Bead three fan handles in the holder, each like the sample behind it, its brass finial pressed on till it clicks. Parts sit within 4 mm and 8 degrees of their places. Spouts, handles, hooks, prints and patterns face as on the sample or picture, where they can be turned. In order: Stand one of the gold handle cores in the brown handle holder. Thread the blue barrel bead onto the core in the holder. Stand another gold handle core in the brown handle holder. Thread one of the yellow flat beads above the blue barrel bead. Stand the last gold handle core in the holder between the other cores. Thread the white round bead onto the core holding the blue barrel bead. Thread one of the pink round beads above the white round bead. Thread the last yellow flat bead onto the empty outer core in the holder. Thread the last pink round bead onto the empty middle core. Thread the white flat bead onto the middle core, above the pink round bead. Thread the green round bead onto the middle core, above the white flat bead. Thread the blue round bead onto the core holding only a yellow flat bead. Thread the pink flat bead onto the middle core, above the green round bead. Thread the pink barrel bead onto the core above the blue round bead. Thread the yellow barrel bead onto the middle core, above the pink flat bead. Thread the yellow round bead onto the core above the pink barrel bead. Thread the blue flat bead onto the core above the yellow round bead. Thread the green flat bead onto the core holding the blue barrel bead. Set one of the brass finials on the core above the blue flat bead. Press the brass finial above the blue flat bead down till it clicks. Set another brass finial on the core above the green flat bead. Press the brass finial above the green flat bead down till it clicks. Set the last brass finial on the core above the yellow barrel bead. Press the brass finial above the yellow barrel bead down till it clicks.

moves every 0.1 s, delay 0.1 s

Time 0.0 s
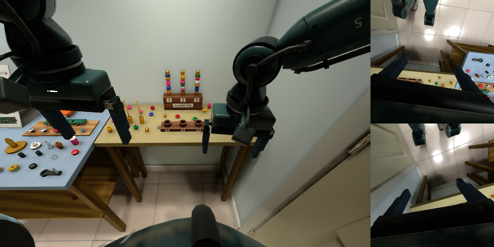C540 R528571306500600499401500512110e577475268 L456551300500600499401500511110e390488266

hold
R500497500 L500497500
R500490500e500491500 L500490500e500491500
R500482500e500482500 L500482500e500482500
R500476500e500477499 L500476500e500477500
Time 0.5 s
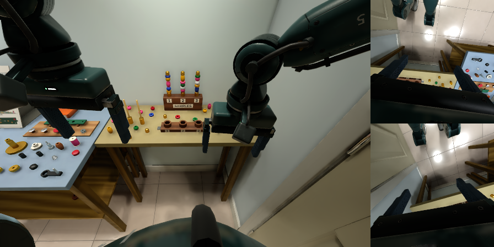C540 R528570306500600499401500512110e578476267 L456550300500600499401500511110e390489266

R500475500e501478499 L500475500e500477499
R500476500e501478499 L500476500e500478499
R500482500e499479501 L500482500e500479501
R500490500e498484503 L500490500e500485502
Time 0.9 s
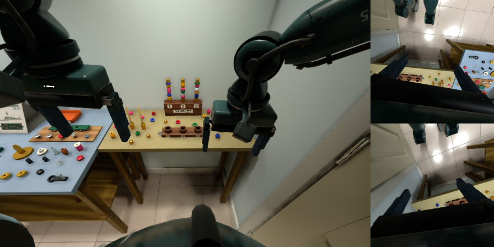C540 R528569306500600500401500512110e578476267 L456549300500600499401500511110e390489266

hold
hold
hold
hold
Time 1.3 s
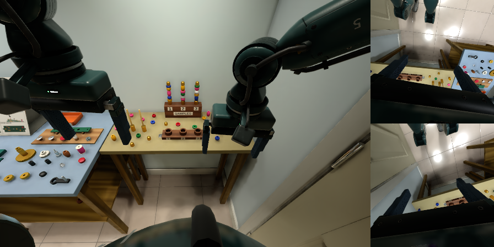C540 R528571306500600499401500512110e577475268 L456551300500600499401500511110e390488266

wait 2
L498499502500499499500
L495497504501497499500
L491495506502495498500e493504491
L488494508503493497500e490506488
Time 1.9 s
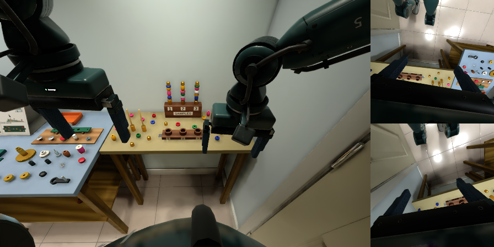C540 R528571306500600499401500512110e577475268 L455550300501600500400501509110e389489266

L485493510503491496500e487509486
L482492511503490495500e485512485
L479492511503489494500e483515483
L477492511503488493500e482519482
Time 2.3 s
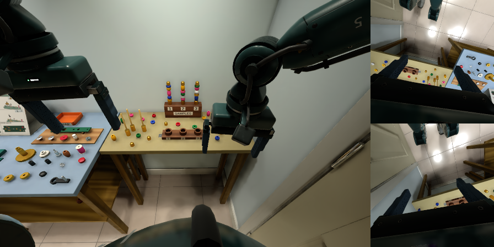C540 R528571306500600499401500512110e577475268 L450548304505600503400505499110e383493260

L475492512503487492500e481523482
L473494512503486491500e481527483
L473497512502486490500e481531485
L474500511502487488500e483536488
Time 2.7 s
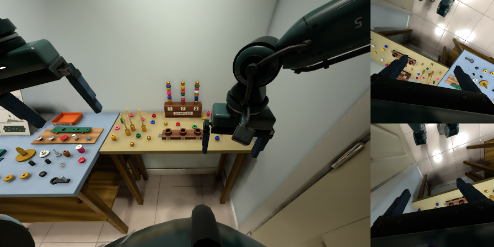C540 R528571306500600499401500512110e577475268 L440545309516598510403517482110e375502253

L476503512501489488500e484539491
L480506512500490488500e486542497
L485510513498491487500e490542504
L491513514497493487500e493542509
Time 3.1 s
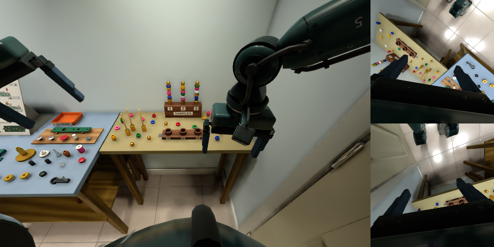C540 R528571306500600499401500512110e578475268 L429545314532593516414536464110e368519249

L498515515497496488500e496542516
L505516517497498489500e500541521
L512516518496500490500e505541530
L520515519495503492500e509534535
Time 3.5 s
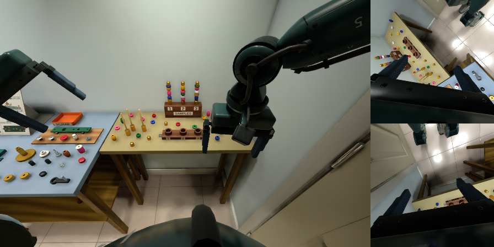C540 R528571306500600499401500512110e578475268 L428551321548587515425549456110e367538255

L527513519496505495500e514525540
L533511519496507497500e518519543
L537509518497509499500e521512544
L540508516498510502500e524504545
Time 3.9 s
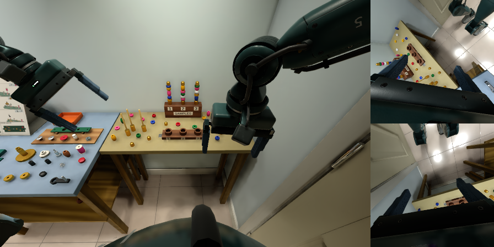C540 R528571306500600500401500512110e577475268 L438557329556583505426553458110e372550272

L541507514499511506500e526500543
L540506512501512508500e528494541
L537506511502513510500e528488537
L532507510503513511500e525482531
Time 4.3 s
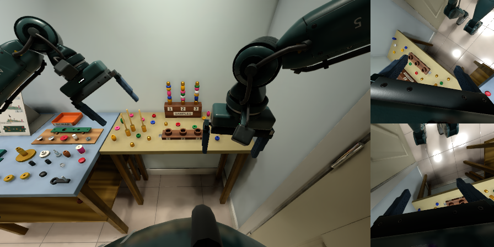C540 R528571306500600500401500512110e577475268 L456560335550586495417546470110e383550290

L528506509504513512500e526479528
L523506508505512513500e524479523
L519505507505512513500e523479520
L515505507505510513500e522479516
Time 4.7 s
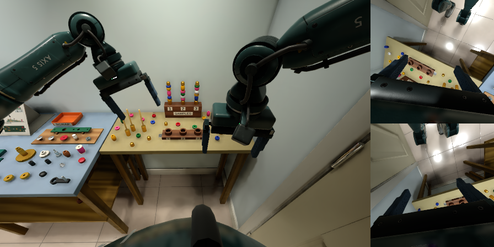C540 R528571306500600500401500512110e577475268 L468563339532594492406531489110e395542302

L512503507505509512500e520479513
L509502506504507512500e518479510
L506501506504506511500e516482508
R500500500 L504500505504505509500e513486506
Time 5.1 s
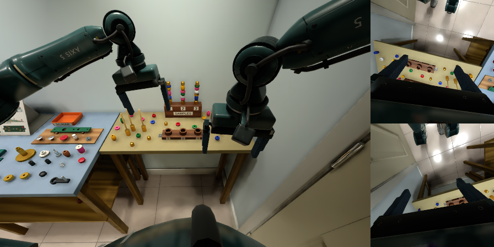C540 R528571306500600499401500512110e577475268 L473564341513599495401514504110e404533308

L503500504503504507500e510489504
L501500504502503505500e509489503
L501499503502502504500
hold
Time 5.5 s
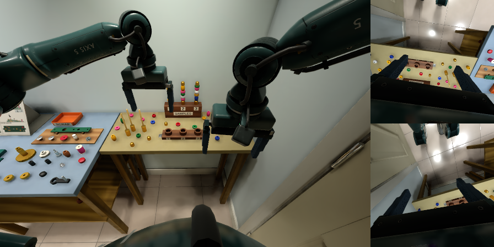C540 R528571306500600499401500512110e577475268 L474564344502600499401502510110e408527310

hold
hold
hold
B502503497
B505509491
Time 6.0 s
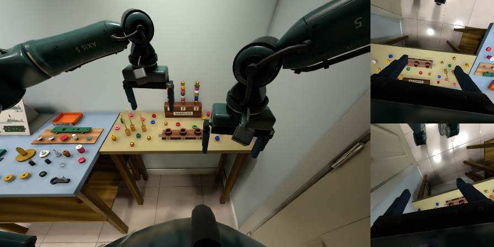C540 R528571306500600499401500512110e577475268 L474564344500600500401500511110e409526310

B508515486
B511519481
B514523476
B517527472
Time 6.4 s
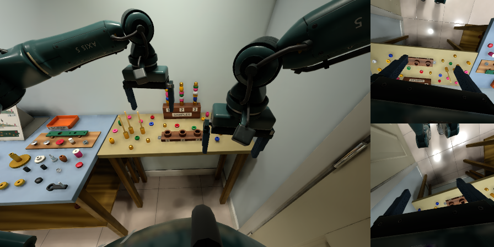C540 R528571306500600499401500512110e578475268 L474564344500600500401500511110e409526310

B519531469
B521534466
B522536464
B523536463
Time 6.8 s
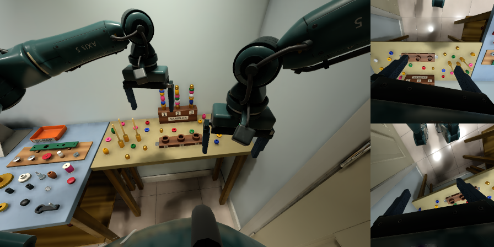C540 R528571306500600500401500512110e578475268 L474564344500600500401500511110e409526311

B523536463
B523536463
B522535464
B520533466
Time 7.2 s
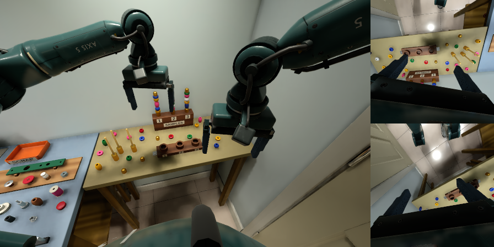C540 R528571306500600499401500512110e577475268 L474564344500600500401500511110e409526310

B518531469
L500500500 B517527472
B514523476
B511519481
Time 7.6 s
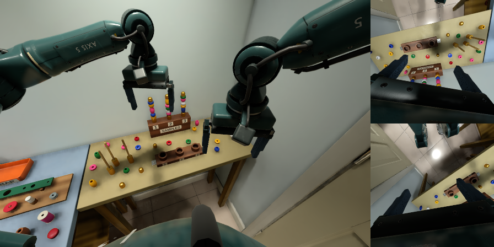C540 R528571306500600499401500512110e578475268 L474564344500600500401500511110e409526310

B508514487
B505508492
hold
hold
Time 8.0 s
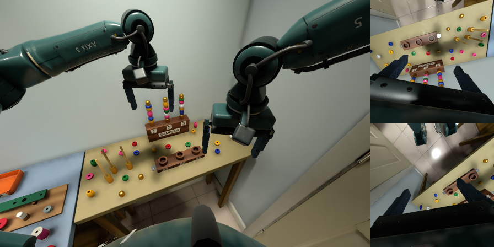C540 R528571306500600499401500512110e578475268 L474564344500600500401500511110e409526310

hold
hold
hold
hold
